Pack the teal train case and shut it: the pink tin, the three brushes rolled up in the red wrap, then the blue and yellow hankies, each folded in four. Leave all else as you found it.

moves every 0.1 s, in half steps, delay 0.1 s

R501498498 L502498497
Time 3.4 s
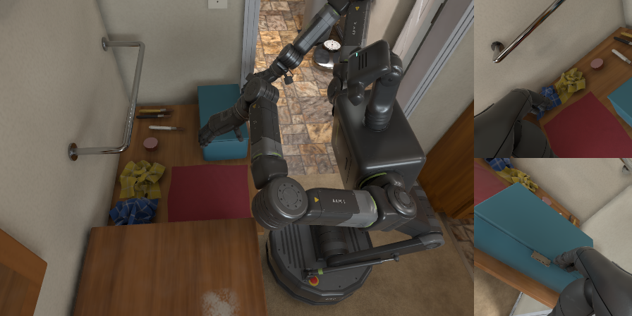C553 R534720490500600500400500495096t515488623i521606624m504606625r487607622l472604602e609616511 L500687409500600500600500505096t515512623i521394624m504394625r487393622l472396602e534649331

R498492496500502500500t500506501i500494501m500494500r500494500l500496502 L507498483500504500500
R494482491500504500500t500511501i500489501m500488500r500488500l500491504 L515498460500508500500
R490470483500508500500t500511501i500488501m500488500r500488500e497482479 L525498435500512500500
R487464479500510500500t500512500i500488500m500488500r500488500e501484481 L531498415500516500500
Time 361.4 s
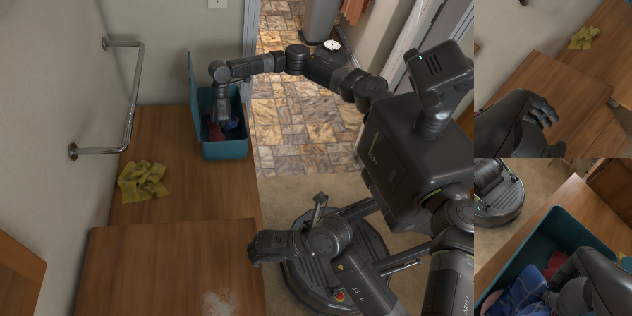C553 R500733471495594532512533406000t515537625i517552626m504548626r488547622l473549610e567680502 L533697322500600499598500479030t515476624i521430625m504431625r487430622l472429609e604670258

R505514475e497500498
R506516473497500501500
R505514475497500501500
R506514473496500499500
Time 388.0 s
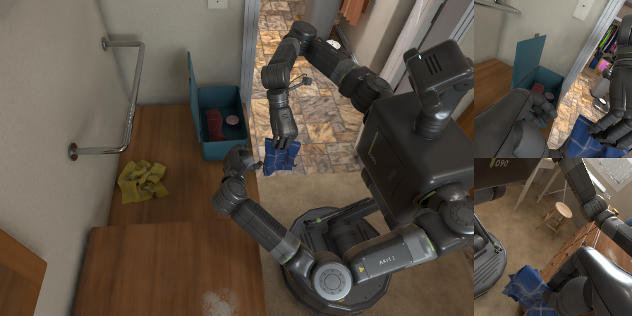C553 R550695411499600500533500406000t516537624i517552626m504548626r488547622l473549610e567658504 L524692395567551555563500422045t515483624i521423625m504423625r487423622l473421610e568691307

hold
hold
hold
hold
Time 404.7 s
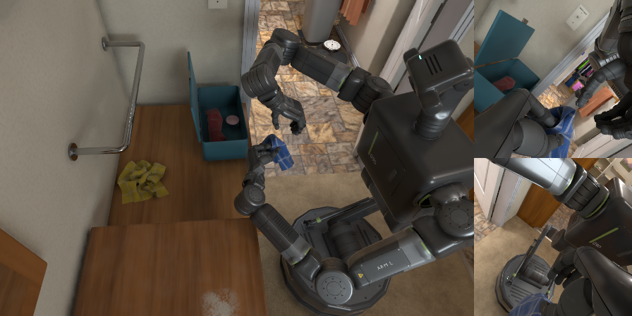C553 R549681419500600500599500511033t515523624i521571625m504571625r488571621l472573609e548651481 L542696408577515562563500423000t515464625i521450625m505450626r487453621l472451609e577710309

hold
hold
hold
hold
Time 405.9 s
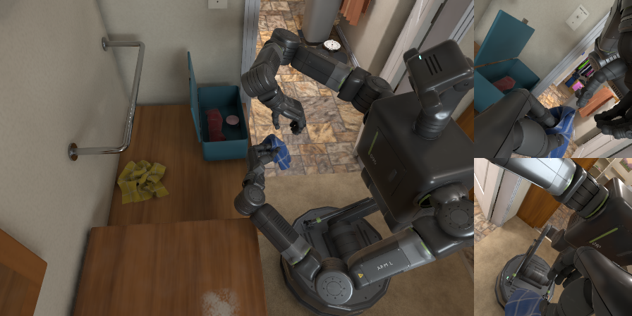C553 R549680419500600500599500511032t515523624i521570625m504571625r488571621l472572609e548651481 L542696408577515562563500423000t515464625i521450625m505450626r487453621l472451609e577710309

R512458515500516500500
R509472518500520500500 L502498497498502503500
R510482521500522500500 L502498497496502507500
R509490526500526500500 L502496497492502512500
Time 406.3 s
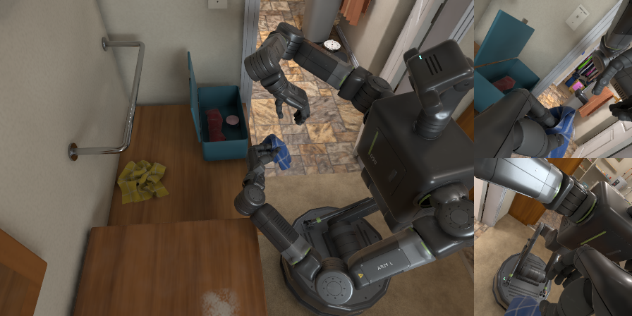C553 R551672422499600500600501500032t515523624i521570625m504571625r488571621l472573609e552649485 L542696408577516562563500422000t515464625i521450625m505450626r487453621l472451609e577710309

R510490528500530500500 L503496495487502515500
R509492530500532500500e536502546 L502496494484504520500
R507492532500534500500e540502544 L502496494481504524500e480460487
R508494534500536500500e543506544 L501496491480504525500
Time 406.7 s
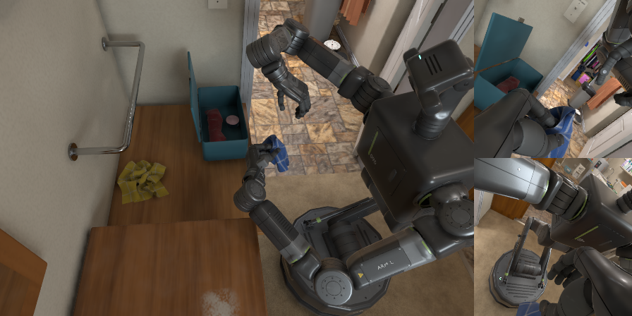C553 R553670428500600500598500479032t515523624i521570625m504571625r488571621l472573609e558649493 L542696407575529559562500421000t515464625i521450625m505450626r487453621l472451609e574706308

R508494534500536500500 L501494491482504526500
R509496533500534500500 L503496492482504526500
R511496534500534500500 L504498493482504526500
R512498532500534500500 L503496492481504524500
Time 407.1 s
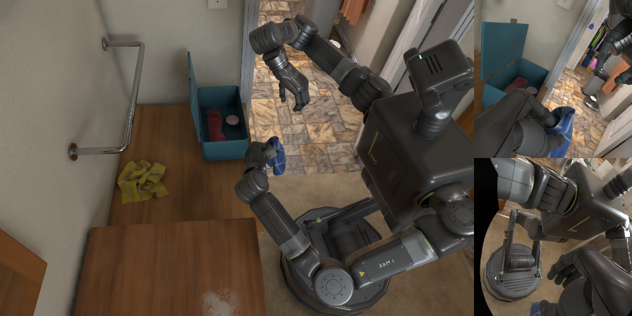C553 R554670436500600500589500455032t515523624i521570625m504571625r488571621l472573609e567651502 L542697406570550551559500419000t515464625i521450625m505450626r487453621l472451609e571697305

R512500532500536500500 L502496494483506525500
R514504533500536500500 L502498494482506526500
R515506535500536500500 L503498492482506526500
R517506536500538500500 L503498492481506528500
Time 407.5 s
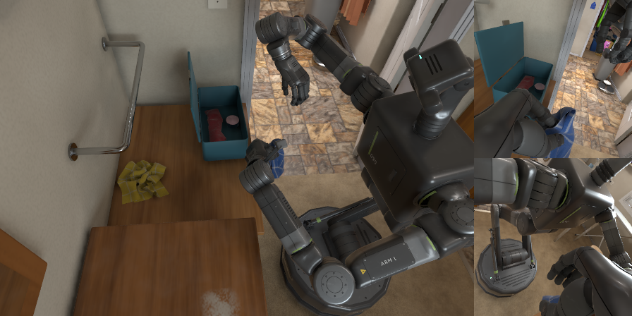C553 R556670443500600500575500434032t515523624i521570625m504571625r488571621l472573609e577655510 L541698404561568541556500417000t515464625i521450625m505450626r487453621l472451609e569691304

R517508536500538500500 L503500492483506529500
R516510533500536500500 L504500493483506529500
R515510532500534500500 L503500492484506528500
R516510530500534500500 L504500491484506528500
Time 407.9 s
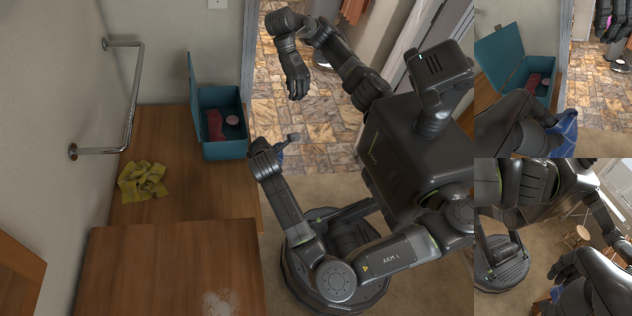C553 R559673451500600499555500416032t515523624i521570625m504571625r488571621l472573609e590660516 L541698403546584529553500415000t515464625i521450626m505450626r487453621l472451609e567684303

R514510529500534500500 L504500491485506526500e495466494
R514510526500532500500 L504500491485506526500
R512508525500530500500 L505500489485506529500
R510510524502530501500 L506502487485506529500
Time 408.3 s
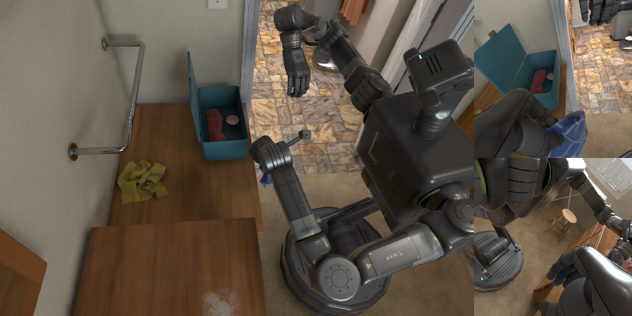C553 R561675457500600499533499406032t515523624i521570625m504571625r488571621l472573609e602665520 L540699401531594517549500413000t515464625i521450626m505450626r487453621l472451609e566678302

R512512525502532501500e549524507 L506502487485506529500
R512512525500532500500e550526505 L506502487485506529500
R510512524500532500500e549522502 L506502487485506529500
R509512523500530500500e548518501 L506502487487506530500
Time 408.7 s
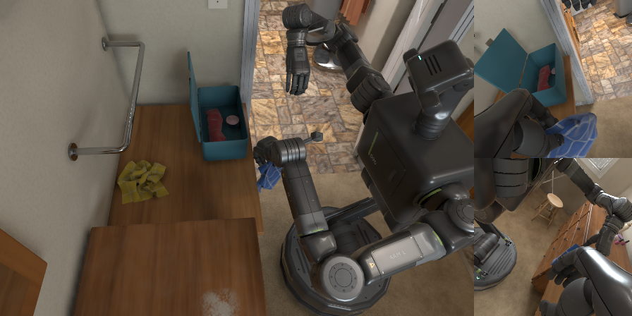C553 R563678463500600500511500401032t515523624i521570625m504571625r488571621l472573609e612669521 L541701398511599506545500411000t515464625i521450626m505450626r487453621l472451609e566674300

R508512520500528500500e543518500 L506504487486506527500
R508510517500524500500e540516498 L503502488488506525500
R506508516500522500500e534512499 L502502489490506522500
R507506512500518500500e528510497 L504502491493506517500
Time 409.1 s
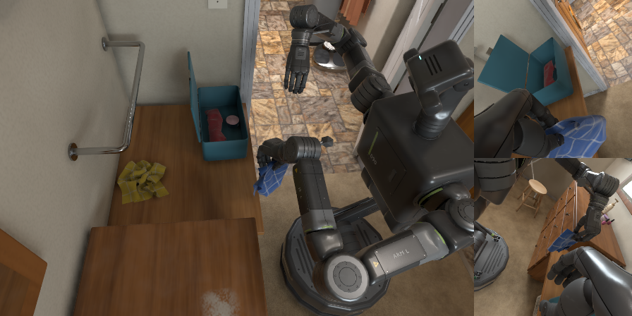C553 R565681467500600500490499400032t515523624i521570625m504571625r488571621l472573609e621673521 L541701395491600496541500409000t515464625i521450626m505450626r487453621l472451609e566669299

R506504509500514500500e519512494 L503502492494504513500
Re511508498 L502500494
L501500498498500503500
L501498498
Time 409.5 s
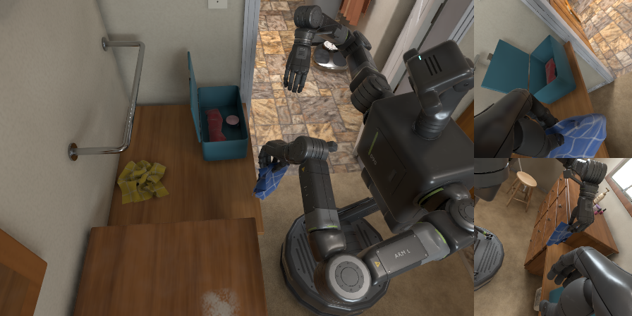C553 R565682470500600499480499402032t515523624i521570625m504571625r488571621l472573609e626675520 L541702394481598492539500408000t515464625i521450626m505450626r487453621l472451609e567668298

hold
hold
R501498498
hold
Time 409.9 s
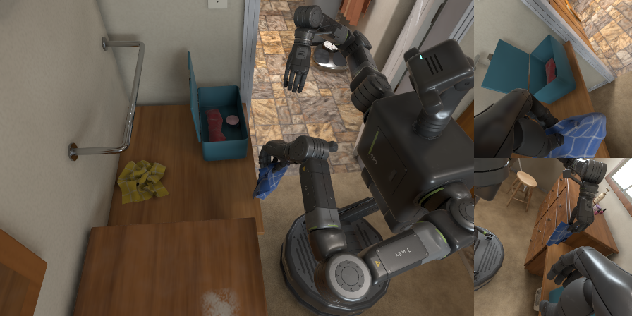C553 R565682470500600499481499402032t515523624i521570625m504571625r488571621l472573609e626675520 L541702394481598492539500408000t515464625i521450626m505450626r487453621l472451609e567668298

hold
hold
hold
R499498497 L499500497
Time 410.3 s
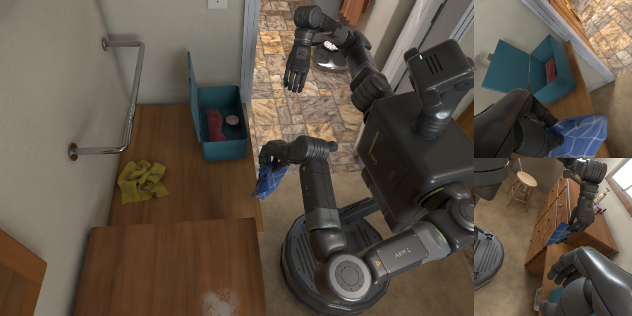C553 R565682470500600499481499402032t515523624i521570625m504571625r488571621l472573609e626675520 L541702394481598492539500408000t515464625i521450626m505450626r487453621l472451609e567668298

hold
hold
hold
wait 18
L495476494
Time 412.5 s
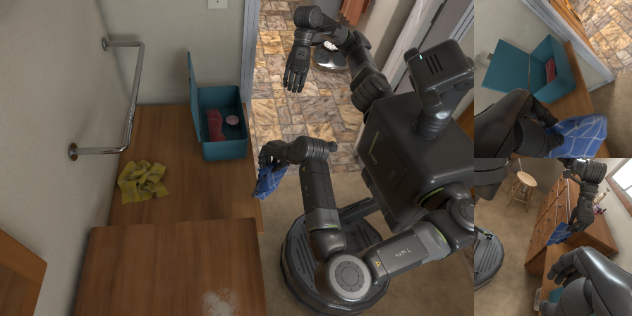C553 R565682470500600499481499402032t515523624i521570625m504571625r488571621l472573609e625675520 L540702394481598492539500408000t515464625i521450626m505450626r487453621l472451609e567668298

L488452489500498500500
L484432484
L482428483499498502500
L481434485501498503500
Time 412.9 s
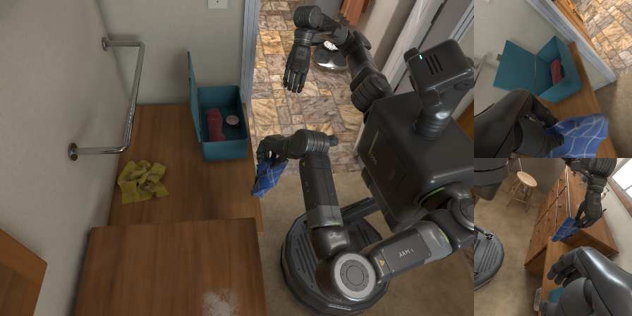C553 R565682470500600499481499402032t515523624i521570625m504571625r488571621l472573609e625675520 L538692392481598491540500408000t515464625i521450626m505450626r487453621l472451609e567664298

L486446488501498503500
L493468493
hold
L501498498
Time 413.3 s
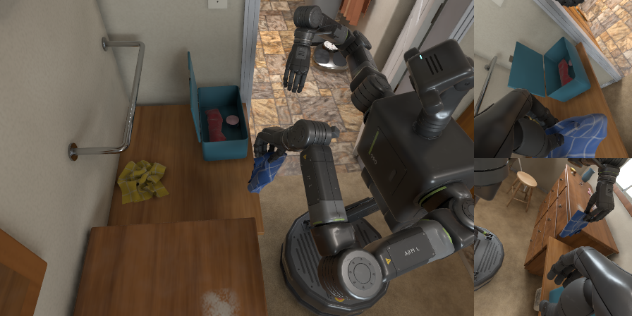C553 R565682469500600499481499402032t515523624i521570625m504571625r488571621l472573609e625675520 L535683390479597491541500409000t515464625i521450626m505450626r487453621l472451609e567658298

hold
hold
hold
B506496493
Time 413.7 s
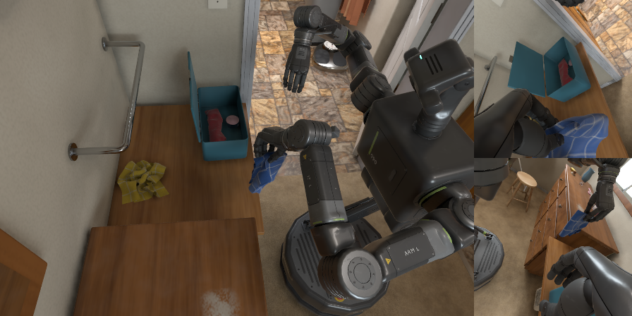C553 R565682469500600499481499402032t515523624i521570625m504571625r488571621l472573609e625675520 L535683390479597491541500409000t515464625i521450626m505450626r487453621l472451609e567658298

B516488480
B528478464
B538470452
B544465445
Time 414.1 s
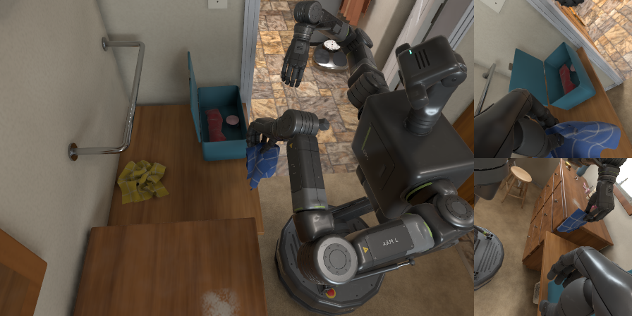C553 R563682479499600500474500404032t515523624i521570625m504571625r488571621l472573609e626675524 L527683401478597493534501406000t515464625i521450626m505450626r487453621l472451609e555658305

B547463441
B545464442
B540468448
B532474459
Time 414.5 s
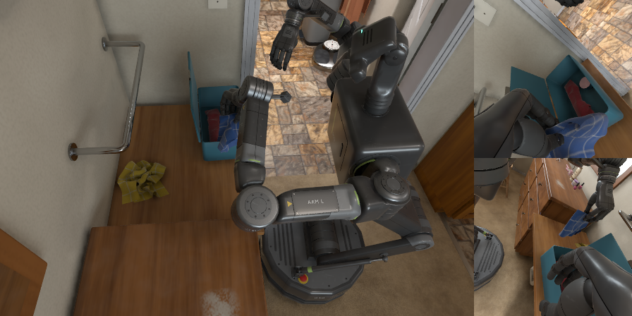C553 R556683503500600499458499409032t515523624i521570625m504571625r488571621l472573609e627675536 L508684433478597496518500402000t515464625i521450626m505450626r487453621l472451609e521658332

B521483473
B509493488
hold
hold
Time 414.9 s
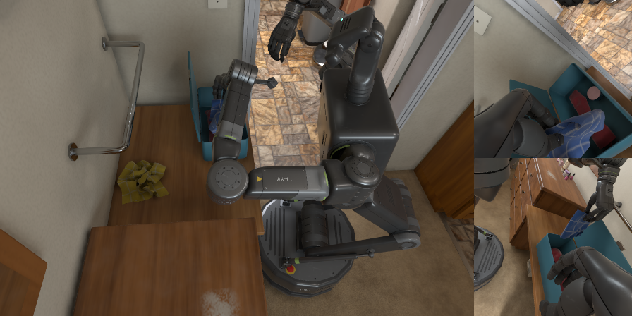C553 R556682513500600499452499412032t515523624i521570625m504571625r488571621l472573609e629675542 L503683446478597497511500401000t515464625i521450626m505450626r487453621l472451609e506658348

hold
hold
hold
hold
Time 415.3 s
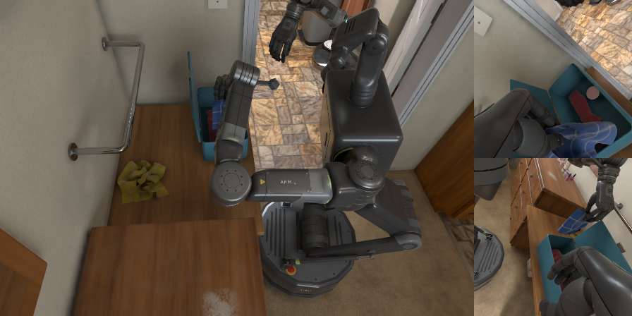C553 R556682512500600499452499412032t515523624i521570625m504571625r488571621l472573609e629675542 L504683445478597498511500401000t515464625i521450626m505450626r487453621l472451609e506658348

hold
hold
hold
hold
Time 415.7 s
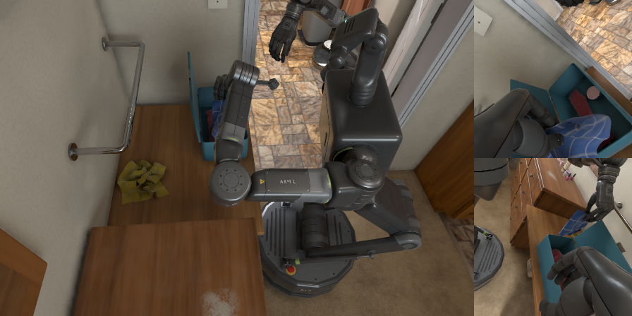C553 R556682512500600500452499412032t515523624i521570625m504571625r488571621l472573609e629675542 L504683445478597498511500401000t515464625i521450626m505450626r487453621l472451609e506658348

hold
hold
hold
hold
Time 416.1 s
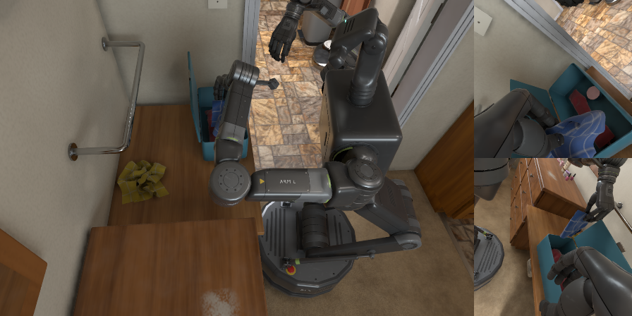C553 R556682512500600499452499412032t515523624i521570625m504571625r488571621l472573609e629675542 L504683445478597498511500401000t515464625i521450626m505450626r487453621l472451609e506658348

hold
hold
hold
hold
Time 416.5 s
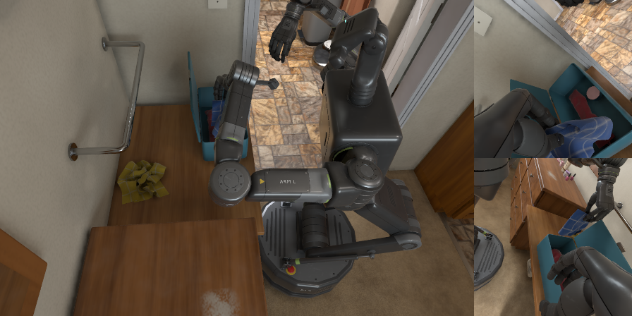C553 R556682512500600499452499412032t515523624i521570625m504571625r488571621l472573609e629675542 L504683445478597498511500401000t515464625i521450626m505450626r487453621l472451609e506658348

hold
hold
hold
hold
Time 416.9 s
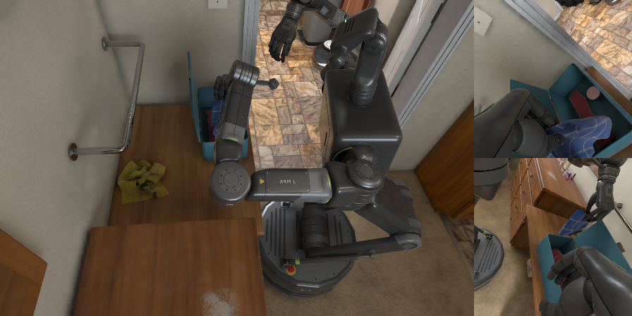C553 R556682512500600499452499412032t515523624i521570625m504571625r488571621l472573609e629675542 L504683445478597498511500401000t515464625i521450626m505450626r487453621l472451609e506658348

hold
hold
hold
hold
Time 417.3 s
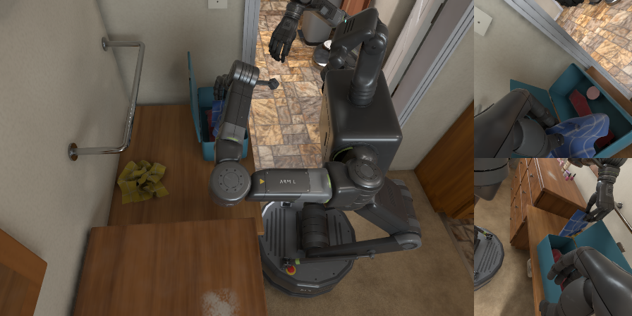C553 R556682512500600499452499412032t515523624i521570625m504571625r488571621l472573609e629675542 L504683445478597498511500401000t515464625i521450626m505450626r487453621l472451609e506658348

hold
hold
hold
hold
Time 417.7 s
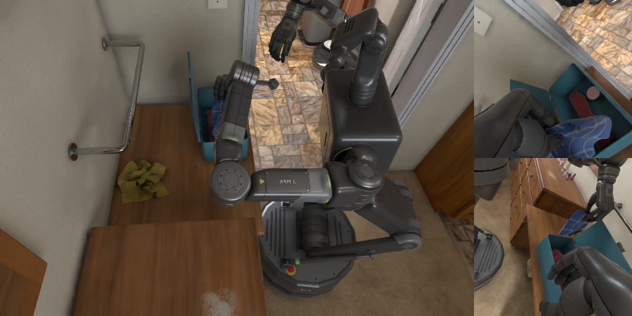C553 R556682512500600499452499412032t515523624i521570625m504571625r488571621l472573609e629675542 L504683445478597498511500401000t515464625i521450626m505450626r487453621l472451609e506658348

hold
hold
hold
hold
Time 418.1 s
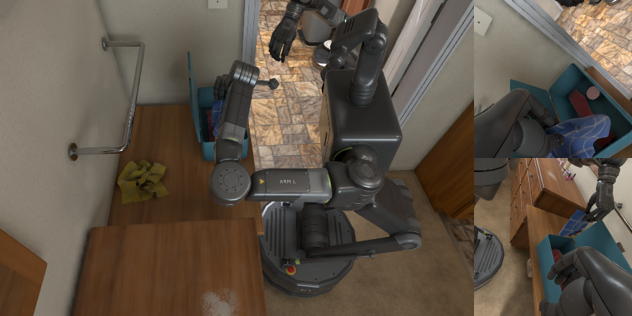C553 R556682512500600499452499412032t515523624i521570625m504571625r488571621l472573609e629675542 L504683445478597498511500401000t515464625i521450626m505450626r487453621l472451609e506658348

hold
L488506514498498492500
L475514529496498485500
L471522536495498479500
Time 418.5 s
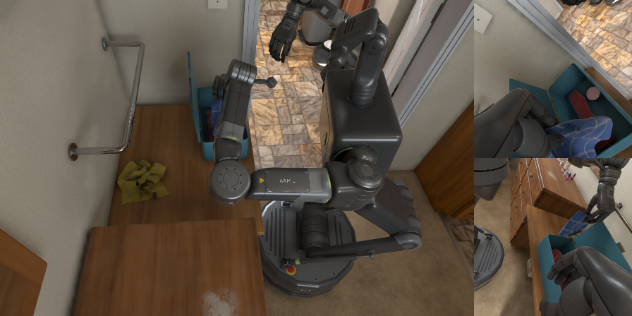C553 R557682512500600500452499412032t515523624i521570625m504571625r488571621l472573609e629675542 L502684447481598497512499401000t515464625i521450626m505450626r487453621l472451609e506658349

L473528530495498479500
L479536517496498485500
L486542503498498489500
L491550496498498492500
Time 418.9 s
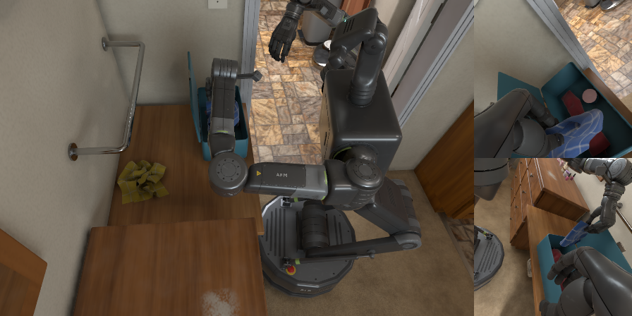C553 R556682512500600499452499412032t515523624i521570625m504571625r488571621l472573609e629675542 L497691453494600493513493401000t515464625i521450626m505450626r487453621l472451609e505662357

L492556497500498493500
L494560498499500494500
L494558498499500494500
L496546499
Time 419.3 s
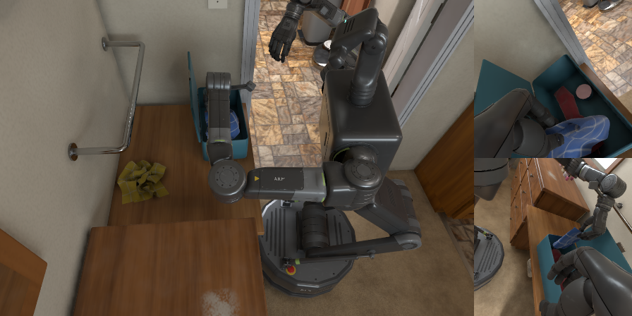C553 R556682512500600500452499412032t515523624i521570625m504571625r488571621l472573609e629675542 L496703452499600492513492401000t515464625i521450625m505450626r487453621l472451609e505669357

L497536498499500497500
L499518497
hold
L501498498
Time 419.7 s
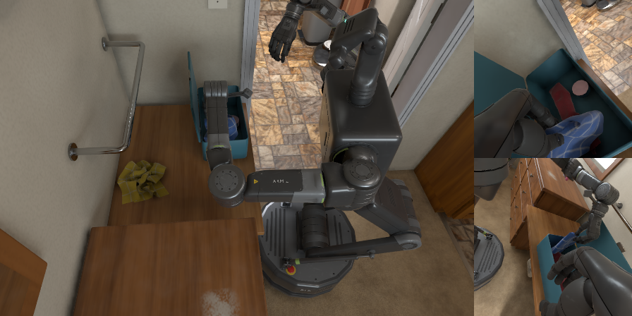C553 R556682512500600499452499412032t515523624i521570625m504571625r488571621l472573609e629675542 L495710452501600491513491401000t515464625i521450625m505450626r487453621l472451609e506674357

hold
hold
hold
hold
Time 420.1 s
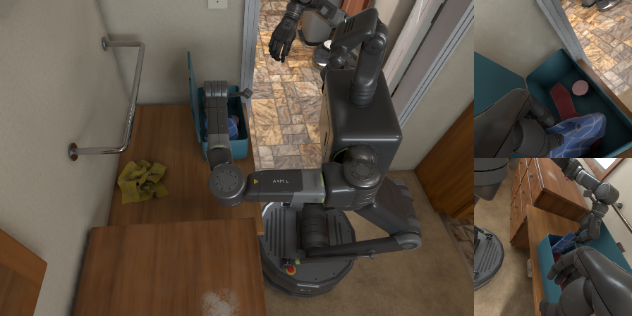C553 R556682512500600499452499412032t515523624i521570625m504571625r488571621l472573609e629675542 L495710453501600491513491401000t515464625i521450625m505450626r487453621l472451609e506674357

hold
hold
hold
hold
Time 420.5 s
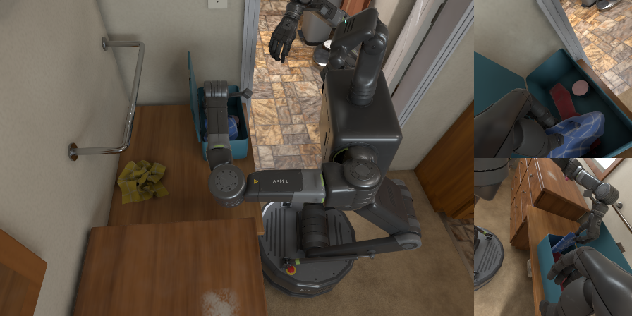C553 R556682512500600499452499412032t515523624i521570625m504571625r488571621l472573609e629675542 L495710453501600491513491401000t515464625i521450625m505450626r487453621l472451609e506674357

hold
hold
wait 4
L502504501e499496504
L499512504499500497500e500498507
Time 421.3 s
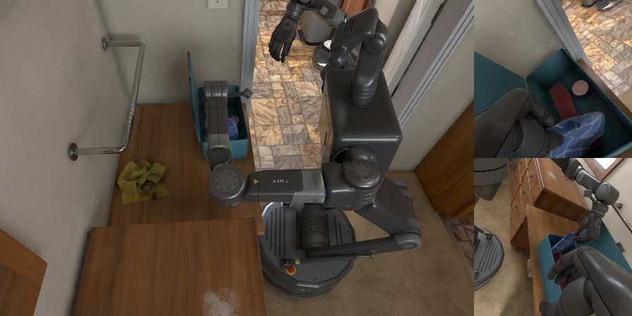C553 R556682512500600499452499412032t515523624i521570625m504571625r488571621l472573609e629675542 L495710453501600491513491401000t515464625i521450625m505450626r487453621l472451609e506674357

L499518509e501506513
L498522511499498497500
L499522512499498497500
L499522512499500497500
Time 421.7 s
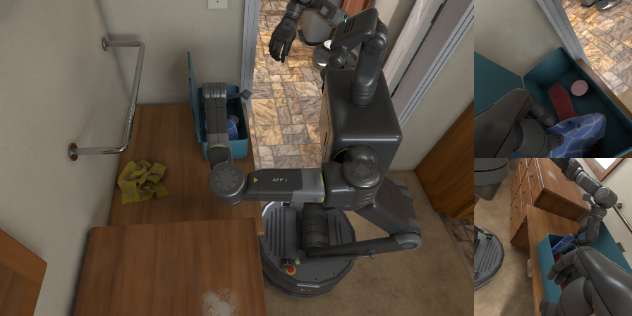C553 R556682512500600499452499412032t515523624i521570625m504571625r488571621l472573609e629675542 L495713454503600491513490401000t515464625i521450625m505450626r487453621l472451609e506675358

L500522514499500497500
L500524517498500499500
L500524522497500498500
L500524524
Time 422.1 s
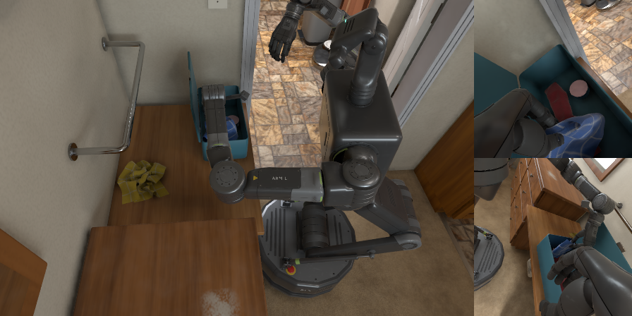C553 R556682512500600499452499412032t515523624i521570625m504571625r488571621l472573609e629675542 L495718458505599490513489401000t515464625i521450625m505450626r487453621l472451609e507678362

L502524526498500499500
L502524526498500499500
L500522524e504496534
L500522524498500499500e503482531
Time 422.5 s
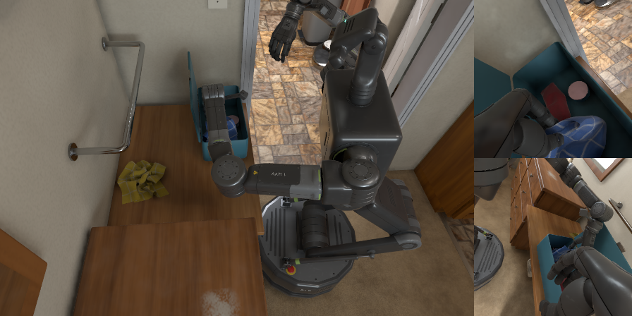C553 R556682512500600499452499412032t515523624i521570625m504571625r488571621l472573609e629675542 L495724463507599488513487402000t515464625i521450625m505450626r487453621l472451609e508680369

L499520523e504486529
L501520523499500502500
L503520521
L502518518
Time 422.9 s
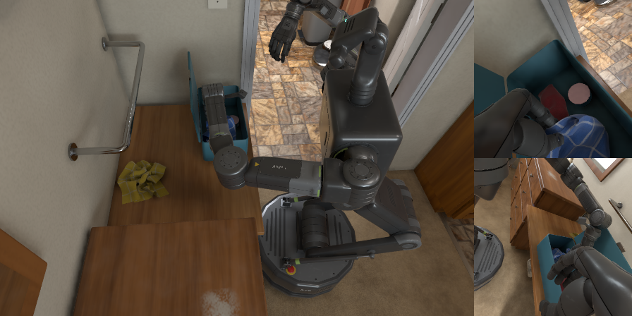C553 R556682512500600499452499412032t515523624i521570625m504571625r488571621l472573609e629675542 L495729469507599486513486402000t515464625i521450625m505450626r487453621l472451609e509678375

L502518518500500500500
L501518520
L501518523
L501520523499500502500
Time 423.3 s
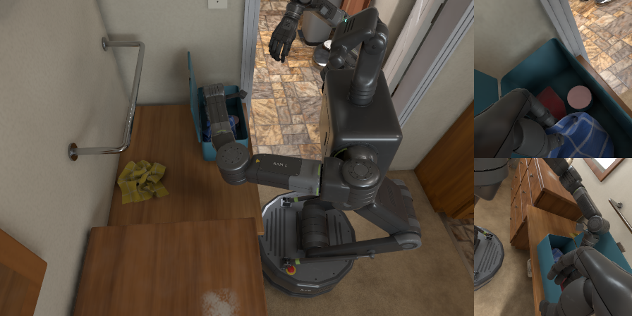C553 R556682512500600500452499412032t515523624i521570625m504571625r488571621l472573609e629675542 L495733473507599486513485402000t515464625i521450625m505450626r487453621l472451609e510680380

L502520526
L501520527499500504500
L502518526
L503514521499500504500
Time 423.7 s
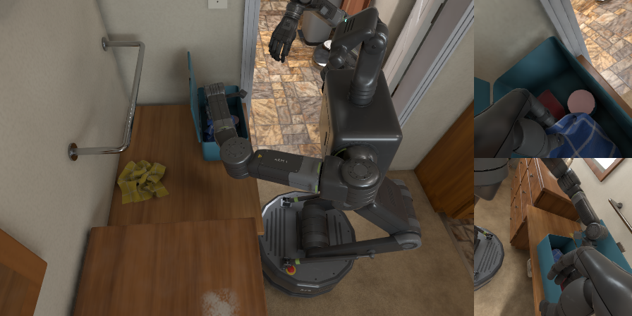C553 R556682512500600499452499412032t515523624i521570625m504571625r488571621l472573609e629675542 L495738479506599485513485402000t515464625i521450625m505450626r487453621l472451609e513682386

L501508513
hold
L501498498
hold
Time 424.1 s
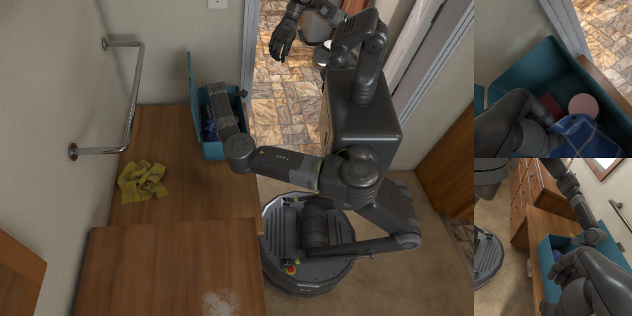C553 R556682512500600499452499412032t515523624i521570625m504571625r488571621l472573609e629675542 L495740482504599485513484402000t515464625i521450625m505450626r487453621l472451609e515683390

hold
hold
L500498500502502501500t502473489i498514494m499506496r500498501l500498500
L501498503t501489495i500497500m499495498r499489501l498492501
L501500503504500501500t500508499i501485501m499484500r499479501l499481501
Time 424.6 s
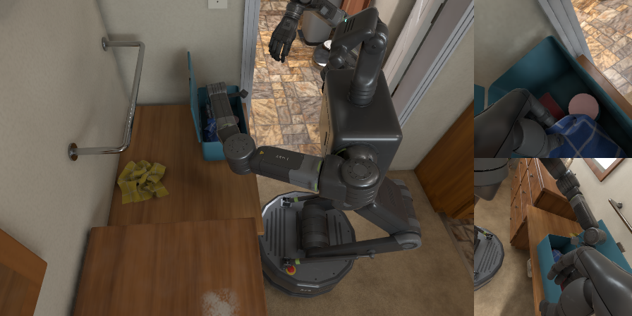C553 R556682512500600499452499412032t515523624i521570625m504571625r488571621l472573609e629675542 L495740482503599485513485402000t514464625i519449626m504450626r487452622l472450609e515683390

L501500506506500502500t501516500i502484500m500481500r499478500l500479500
L499500504506500502500t500521501i501481499m500486500r501485500l501486499
L501500506506500502500t500511500i500488499m500491499r501492499l501493499
L499500504506500502500i500494500l501496499
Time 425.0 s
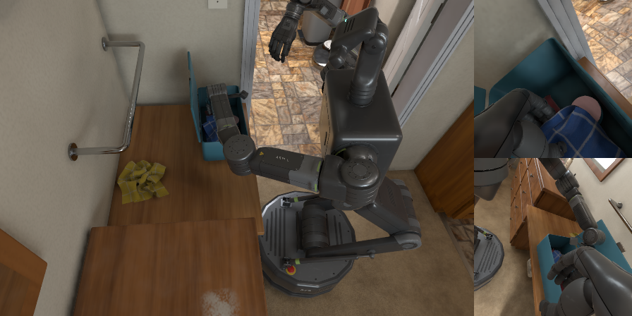C553 R556682512500600499452499412032t515523624i521570625m504571625r488571621l472573609e629675542 L495740484503599489513489401032t515478625i521431626m504431625r487429622l472429610e515684390

L499500504506500502500i500499500
L498500506506500502500
L500500507506500502500l500499500
L501500506
